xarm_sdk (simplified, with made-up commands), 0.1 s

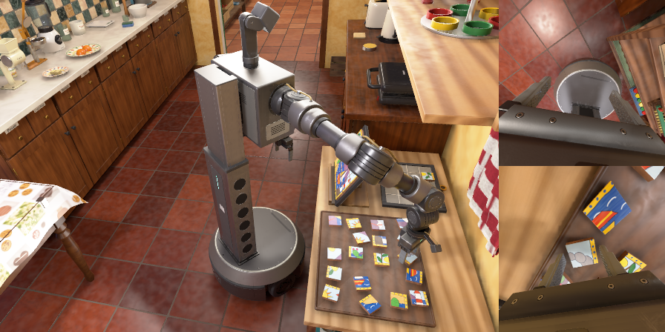R 191 -756 749, 0 0 -100, -100 -5 0, 63. L 295 116 643, 0 0 -100, 0 -100 0, 110. Base. Camera -652 -1136 1826, 39 68 -63, 83 -55 -7
right.set_servo_cartesian([190.9, -756.2, 749.3, 179.9, 0.2, -87.2])
right.set_gripper_position(488)
left.set_servo_cartesian([294.6, 116.3, 643.2, -180.0, 0.0, 0.0])
left.set_gripper_position(850)
base.move(0.0, 0.0, 0.0)

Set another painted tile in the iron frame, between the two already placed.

right.set_servo_cartesian([190.7, -755.9, 746.4, 179.7, -0.1, -87.2])
right.set_gripper_position(357)
left.set_servo_cartesian([294.5, 116.4, 643.2, -180.0, 0.0, 0.0])
base.move(0.1, 0.0, 0.0)
